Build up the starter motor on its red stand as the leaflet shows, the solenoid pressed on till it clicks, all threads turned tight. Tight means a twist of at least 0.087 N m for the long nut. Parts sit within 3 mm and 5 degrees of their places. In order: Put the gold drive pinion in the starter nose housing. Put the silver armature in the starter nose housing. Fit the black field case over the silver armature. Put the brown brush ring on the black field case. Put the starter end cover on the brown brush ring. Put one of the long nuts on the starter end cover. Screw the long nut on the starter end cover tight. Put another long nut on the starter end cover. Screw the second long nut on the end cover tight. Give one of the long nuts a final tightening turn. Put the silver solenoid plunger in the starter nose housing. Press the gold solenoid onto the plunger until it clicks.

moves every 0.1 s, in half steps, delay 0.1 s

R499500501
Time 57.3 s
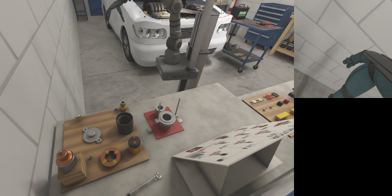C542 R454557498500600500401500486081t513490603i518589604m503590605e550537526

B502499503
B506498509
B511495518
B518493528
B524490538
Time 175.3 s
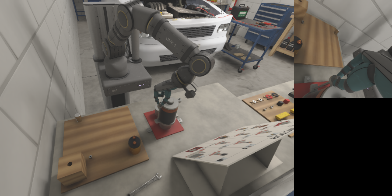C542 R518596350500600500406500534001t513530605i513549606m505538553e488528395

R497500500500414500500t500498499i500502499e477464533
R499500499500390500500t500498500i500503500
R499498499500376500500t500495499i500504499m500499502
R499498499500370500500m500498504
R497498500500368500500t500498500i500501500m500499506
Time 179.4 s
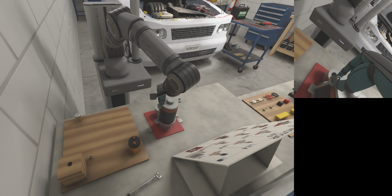C542 R519596350500600500483500598001t513529605i513549606m505536563e479533386

R499500499500584500500t501510496i502489495m500500497
R499500499500610500500t502513495i502487494
R499498499500626500500m500500497
R499498499500630500500t502512496m500500497
R499498499501632499500
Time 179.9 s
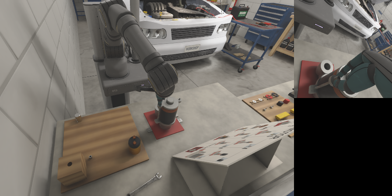C542 R519596350500600500552501585000t512530604i514547605m505536559e470524392

R499498499501632499500i501489496m500500497
R499498499501632499500
R499498499500630500500
R499498499500630500500m500500498
R497498500499628501500
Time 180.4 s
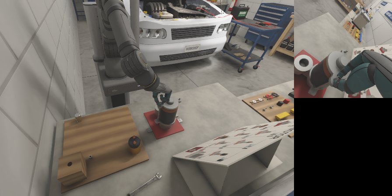C542 R519596350500600500600500501000t512530604i513547605m505537556e465512412

R499498501500610500500
R499498501500590500500m500501498
R500500500500576500500
R500500500499570501500
R500498500499564501500
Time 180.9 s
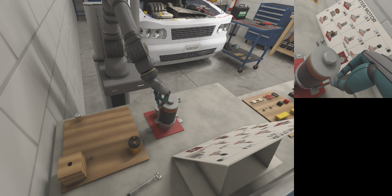C542 R518596350500600501573501431000t512531604i513548606m505538553e464509425

R500498500499558501500
R500498500499556501500
R500500500499556501500
R500500500500568503500
R500498497500582503500
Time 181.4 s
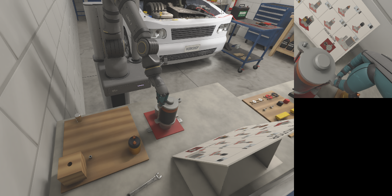C542 R518597350501600501535501406000t512531604i513549606m505538553e465509427

R500498497499596501500t503510497
R500498497497610503500
R500498497497622503500
R500498497499630504500i502486495
R500498497500632503500
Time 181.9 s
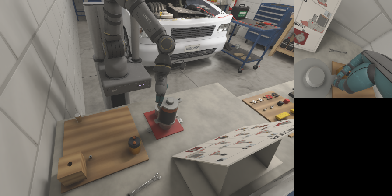C542 R518596350501600501457501410000t513531604i513548606m505538553e473512415

R501498499500632503500
R501498499500632503500
R501498499500632503500
R500500500502626504500
R500498500502608504500
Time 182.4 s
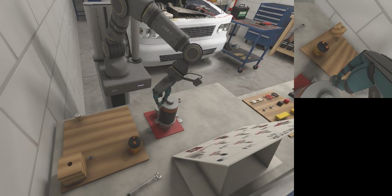C542 R518596351501600500401501488000t513531604i513548606m505538553e485524399

R500498497501584501500
R499498499501550501500
hold
hold
R499498499500500500500
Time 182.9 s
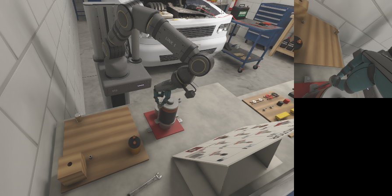C542 R518596351500600500406500535000t513530604i513548606m505538553e488529395

hold
Rt502508497i502491497
Rt500502499i500497499
R499498499500494500500t500499500i500501500
R499498499500472500500t500499500i500501500
R499498499500446500500t500498500i500502500
R499498499500412500500t500498500i499502500e476462535
R499498499500388500500t500496500i499504500
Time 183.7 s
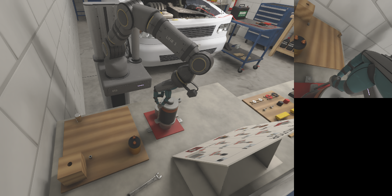C542 R518596350500600500401500516003t513528604i513551606m505538553e487526398

R499498499500374500500t500497500
R497498500500370500500m500500502
R497498500500370500500m500500504
R497498500500370500500i500500499m500499503
R499498499501370499500m500499506
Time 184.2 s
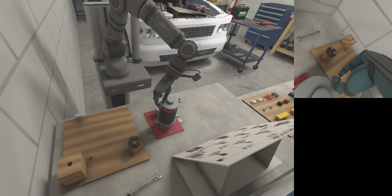C542 R518596350500600500438500422008t513525604i513554606m506537556e475514413

R500500500501372499500m500500504
R500500500501380499500
R500500500501388499500m500500502
R501498499500402497500m500500502
R500498497499420499500
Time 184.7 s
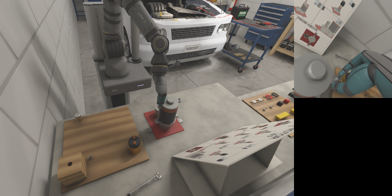C542 R518596351499600502515502401008t513525604i513554605m506537560e466509426

R500498497499434499500m500500502
R498498496499440499500
R500500497499440499500
R500500497500436500500
R501500499500432500500
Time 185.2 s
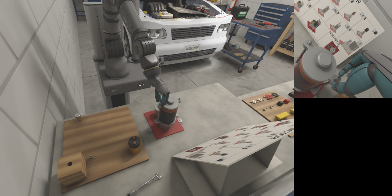C542 R518596350500600500561500421008t513525604i513554605m506536562e464509426

R503498497499428499500
R503498497500418497500
R503498497500398497500
R501498499500382497500
R500498497499372499500
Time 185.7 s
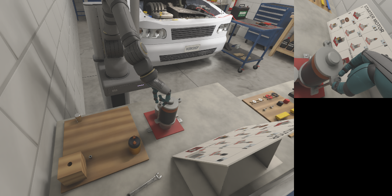C542 R519596350500600501596501472008t513525604i513554605m506537563e465512415

R499500499499370499500
R497500500500368500500
R499500501500368500500
R499500501501368501500
R499500501501370501500
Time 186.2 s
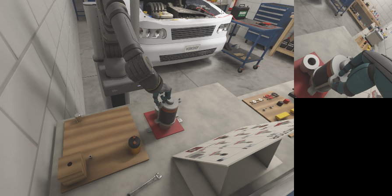C542 R519596350500600499575500566008t513525604i513554605m506537563e470522394

R497502500501370501500
R499500499500380500500
R500500500500398500500
R500500500500428500500
R499500501500460500500
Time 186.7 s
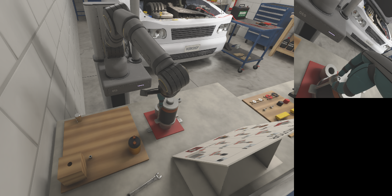C542 R519596350500600500494500600008t513525604i513554605m506537563e479533386

hold
hold
hold
Rt500502500i500499500
Rt500505500i500496500
hold
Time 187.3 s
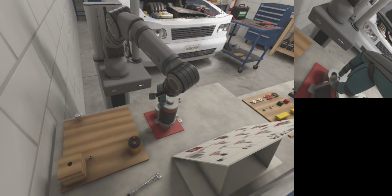C542 R519596350500600500483500599004t513528605i513552605m506537563e480533386

R499498499500506500500t500505500i500496500
R499498499500526500500t500503500i500496500
R499500499500552500500t500499500i500496501
R497500500500586500500t500503499i500498499
R499500499500612500500t501508497i501494497m500500498
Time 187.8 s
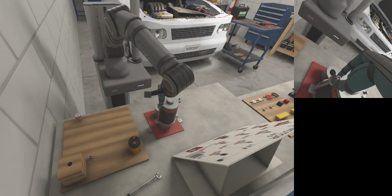C542 R519597350500600500510500600002t512528605i513549606m506537563e476531387

R499498499501628499500t502513495i502490495m500500497
R499498499501634499500t503514496
R497498500501636499500t503513496m500500497
R497498500500636500500m500500497
R499498501500636500500
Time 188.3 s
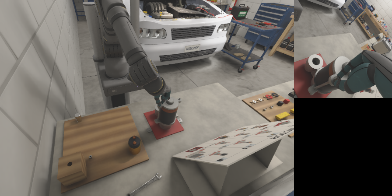C542 R519597350500600500593500536000t510531604i514548604m506537558e467518400

R499498501500634500500t505512496m500500497
R499498501500634500500
R497498503500630500500
R499498504500610500500m500500498
R500498503499586499500
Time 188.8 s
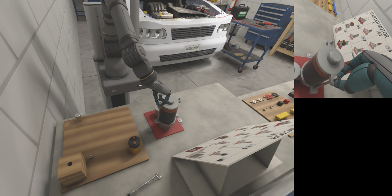C542 R518597350499600501587501451000t511531604i514548605m506537555e465510421

R501498501500568500500
R501498501500562500500t506511496m500501498
R503498503500560500500
R503498503499558501500
R504498501499556501500
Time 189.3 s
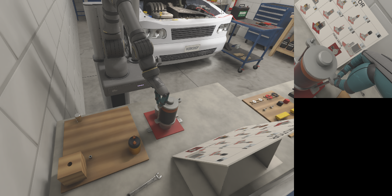C542 R518597350500600501553501415000t512532604i513549605m506538553e465509426

R504498501499556501500
R503498500497560500500
R503498500497580500500
R504498498499602501500
R506496497499622501500
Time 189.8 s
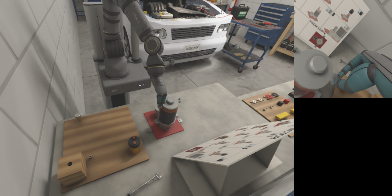C542 R518597351500600502501502400000t512532604i513549605m506538553e467510424

R506496497499630501500
R504498498497634503500
R503498497497634503500
R503498497497618503500
R501498496499596501500
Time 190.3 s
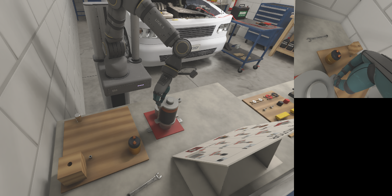C542 R518597351500600500414500450000t512531604i513549605m506538553e479517408

R501498496499560501500
R500498494500530500500
hold
Rt506511497
hold
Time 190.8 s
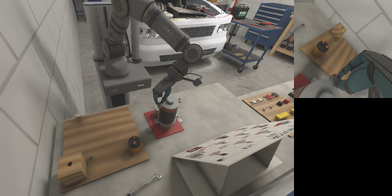C542 R518597351500600500405500468000t512531604i513549605m506538553e483520404

hold
hold
R500498494t505510496i501492497
Rt502504499i500497499
Rt500499500i500501500
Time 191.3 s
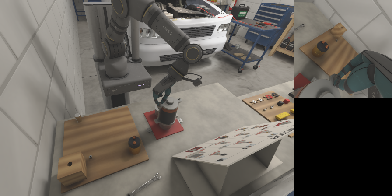C542 R518597351500600500405500468000t512531604i513549605m506538553e483520404

R500494494500500500500t500499500i500501500
R498472496500502500500t500498500i500501500
R496450496500504500500t501498500i500502500
R488444492500508500500t501496500i500504500
R477456487501512501500t501489500i500511500m500500503
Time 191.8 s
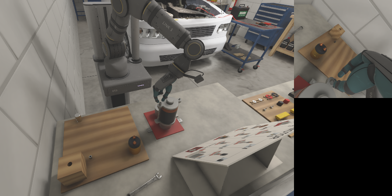C542 R518590350501600500405500470005t512527605i513552605m506538553e482519405

R461476477501516501500t501487500i500513500m500499506
R445494468500520500500i500509500m500500505
R427516458500526500500m499500505
R412534450500532500500m499500504
R401548445500538500500i500501500m500499504
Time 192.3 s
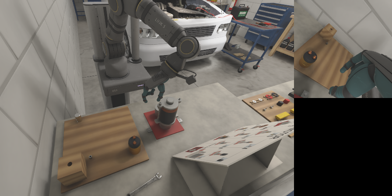C542 R503591342500600500401500489023t513515605i513564605m505537561e479519402

R396554441500540500500t500499500
R395556440500540500500
R395558440500540500500e478534444
R393558441499540501500
R392558440499540501500
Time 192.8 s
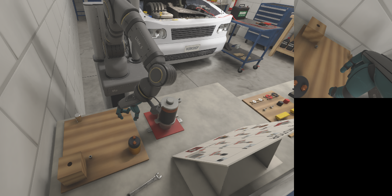C542 R480604328500600500402500521024t513514605i513564605m506536562e475525392

R392558440499540501500
R393558441500540500500
R399558444500540500500
R406560448500538500500
R421560456499532501500
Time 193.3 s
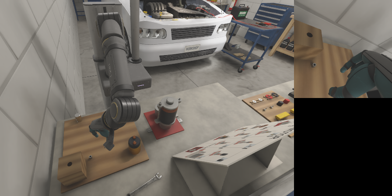C542 R460615317500600501412500547024t513514605i513564605m506536562e469540378

R437562465497528500500
R457562476497524500500
R471560484500522500500
R486542492500514500500
hold
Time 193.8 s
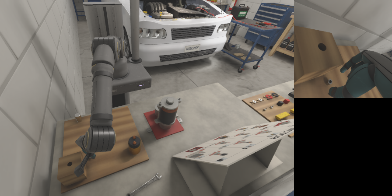C542 R450629311500600501422500563024t513514605i513564605m506536562e466555370

hold
hold
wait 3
R503498500
hold
hold
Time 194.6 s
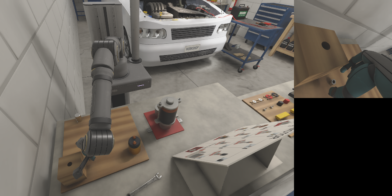C542 R450629311500600500422500563024t513514605i513564605m506536562e466555370

R500500500
hold
hold
R499506501500502500500t500504500i500496500
R497514503500504500500
R497522503t500504500
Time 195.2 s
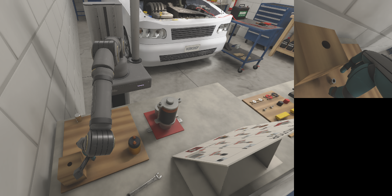C542 R450630312500600500423500563020t513516605i513562605m506536562e466556370

R499524501t500504499i500497500
R500520500t500501500i500499500
R500516500t500503500i500498500
Rt500507499i500494499m500500498
Rt500499500i499500500m499500500
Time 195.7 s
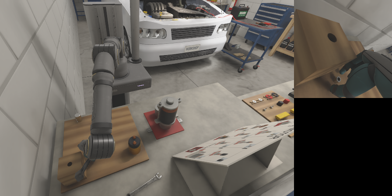C542 R450634312500600500423500564011t513523604i513557605m506536561e466558369

R500500500
Rm500500501
hold
Rt500502500i500498500
Rt500505500i500496500
hold
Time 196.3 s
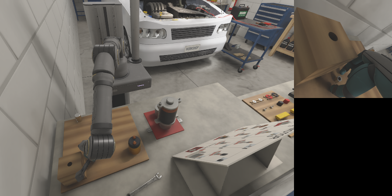C542 R450635312500600500423500564014t513521604i513558605m505536562e466558369

Rt500504500i500496500
Rt500504500i500496500
Ri500496500
Rt500503500i501496500
Rt500504500i501496500
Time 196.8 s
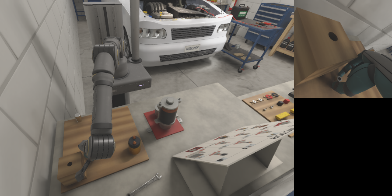C542 R450635312500600500423500564006t513526604i513552605m505536562e466558369

Rt500504500i501496500
Rt500504500i500496500
Rt500504500i500496500
Rt500502499i500498499
Rt500506498i501494498m500500498
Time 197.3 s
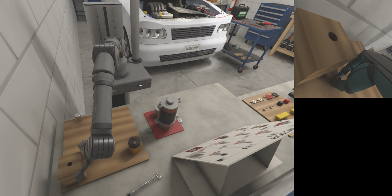C542 R450634312500600500423500564001t513529605i513549606m505536562e466558369

Rt501510496i502490496m500500497
hold
Rt501510497m500500497
Ri501490496m500500497
hold
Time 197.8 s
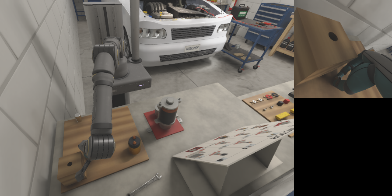C542 R450635312500600500423500564000t513530604i514548605m506537558e466558369

Rm500500497
hold
R500494500
R501476501500492500500m500500498
R503454503500482500500e498452514
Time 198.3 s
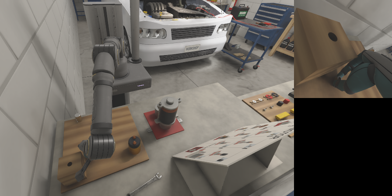C542 R450633312500600500423500563000t513530604i513548605m506537555e466557370

R510438507500466500500
R517434511500454500500m500501499
R530434515500440500500
R537436519500432500500
R546440524500424500500
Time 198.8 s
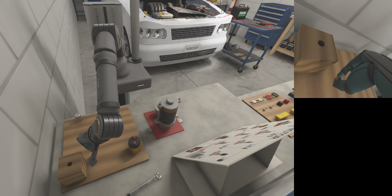C542 R455620314500600500405500531000t513530604i513548605m506538553e468539378

R550444528500418500500
R558450529500414500500
R559454531500410500500
R560460532503410500500
R560462532503408500500
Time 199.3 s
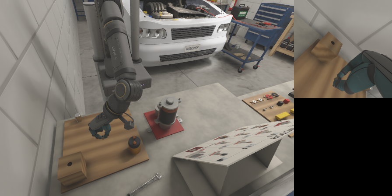C542 R467609321500600500406500466000t513530604i513548605m506538553e469521395

R560466532501408499500
R559470531500408500500
R559472531500410500500
R559474531500410500500
R558476529501410499500
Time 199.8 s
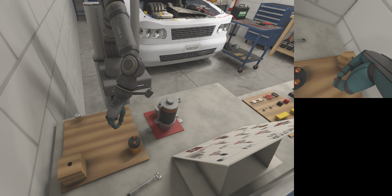C542 R482601328499600500456500410000t513530604i513547605m506538553e466512412

R555476529501410499500
R552478527501414499500
R549478524501418499500
R546480521501424499500
R542482520499428499500
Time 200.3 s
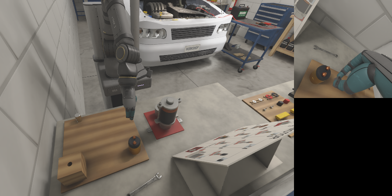C542 R492597334500600501512501401000t513530604i513547605m506538553e463510422

R540484519499430499500
R543482521499424499500
R549480521501418499500
R555476524500410497500
R555476524500408497500
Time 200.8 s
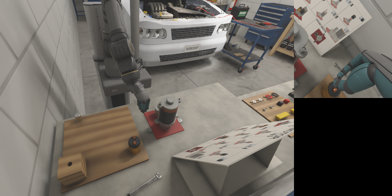C542 R502593339499600501565501424000t513530604i513547605m506538553e463510423

R553476525499406499500
R553478525500406500500
R550480525500406500500
R550480525501408499500e492516441
R550480525501408499500
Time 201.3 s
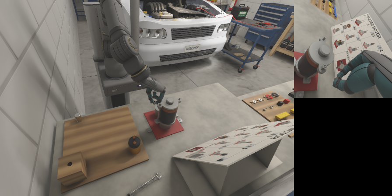C542 R514588345500600500599500485000t513530604i513547605m506538553e462512414

R549478524501408499500
R549480524501408499500
R549482524500408500500
R549484527500408500500
R549486527500410500500
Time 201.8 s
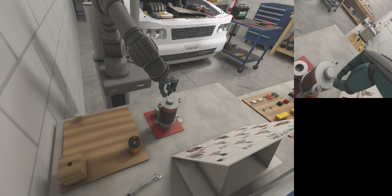C542 R525584351500600500585500553000t513530604i513547605m506538553e464519398

R550490525501410499500
R550496525501410499500
R549504524500410500500
R546510524500412500500
R537522519500414500500
